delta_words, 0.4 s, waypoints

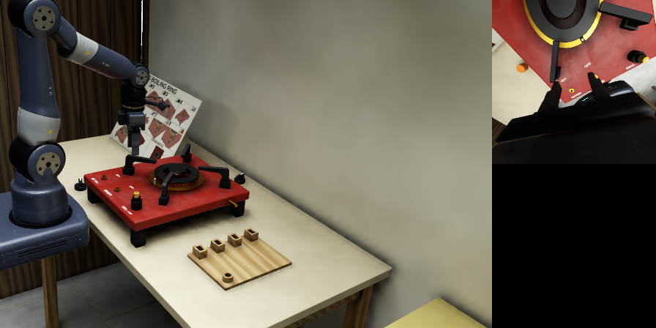R -278 665 1547, 0 100 -1, 37 -1 -93, 54. Base. Camera 870, 4 41 91, 100 -9 0

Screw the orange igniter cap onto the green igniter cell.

R left 33 down 25 away 137 ccw 28 B500500500
